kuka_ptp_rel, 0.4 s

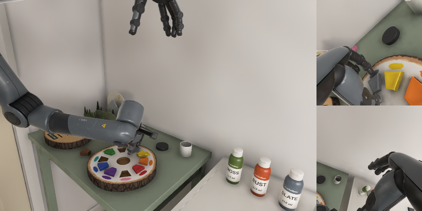R joints 84 51 -44 106 -114 102 -116, 505 -22 467, 0 0 -100, 100 0 0, 96, tips 17 -13 122, 29 106 123, 6 107 125, -18 107 121. L joints 18 7 -46 82 -24 -104 80, 509 113 47, -15 26 -96, -75 -66 -6, 26, tips 17 -17 123, 26 -75 125, 6 -44 70, -13 -40 63. Torso joints 746. Camera 204 -500 453, 53 78 -33, 83 -55 3

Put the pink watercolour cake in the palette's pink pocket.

R: PTP_REL {A1 0.02, A2 -0.08, A3 -0.06, A4 -0.09, A5 -0.05, A6 -0.02, A7 -0.01}
L: PTP_REL {A1 1.16, A2 0.48, A3 8.40, A4 0.51, A5 1.81, A6 0.07, A7 7.05}
L: GRIP(32.2)
L: SET_thumb({thumb_x -1.1, thumb_y 1.6, thumb_z 0.0})
L: SET_index({index_x -0.4, index_y -3.9, index_z 0.0})
L: SET_middle({middle_x 0.0, middle_y 0.3, middle_z 1.3})
L: SET_ring({ring_x 0.1, ring_y -0.2, ring_z 1.3})
